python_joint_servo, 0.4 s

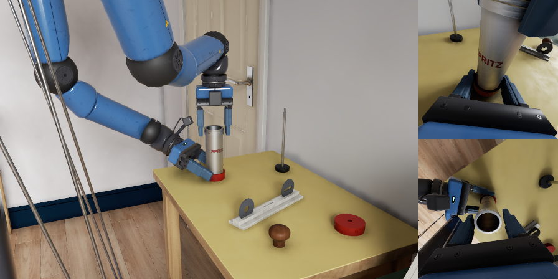R joints -41 24 74 0 -97 155, 458 112 138, 0 0 -100, 91 -41 0, 63. L joints 14 -4 63 77 -59 67, 453 116 20, 53 -73 -42, -81 -59 0, 59. Torso joints 830. Camera -35 -749 421, 46 84 -30, 87 -49 -2
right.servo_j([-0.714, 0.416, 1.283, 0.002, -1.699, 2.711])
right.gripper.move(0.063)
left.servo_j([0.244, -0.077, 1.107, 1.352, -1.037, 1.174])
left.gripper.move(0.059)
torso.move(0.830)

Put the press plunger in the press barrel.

right.servo_j([-0.715, 0.412, 1.355, -0.005, -1.756, 2.713])
right.gripper.move(0.060)
left.servo_j([0.244, -0.077, 1.108, 1.349, -1.037, 1.179])
left.gripper.move(0.043)
